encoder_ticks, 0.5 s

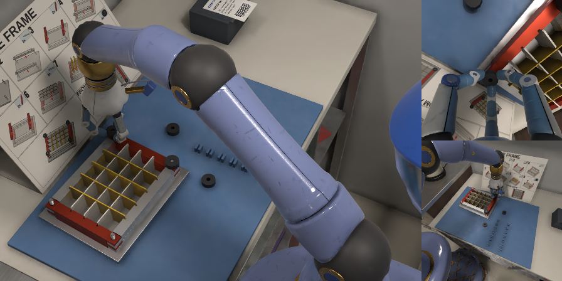R joints 10 50 -9 70 8 61 -117, 620 -151 875, 0 0 -100, -12 99 0, 24, tips 0 -22 146, 17 9 145, -16 9 145. Torso joints 505. Base. Camera 6 505 1912, 31 -55 -78, -88 -48 -2
2165,2617,1950,2842,2135,2739,722,24,0,-22,146,17,9,145,-16,9,145,505,0,0,2048

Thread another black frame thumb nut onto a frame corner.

2074,2636,1785,2842,2277,2750,1396,8,0,-12,142,13,3,143,-13,2,143,504,0,0,2048
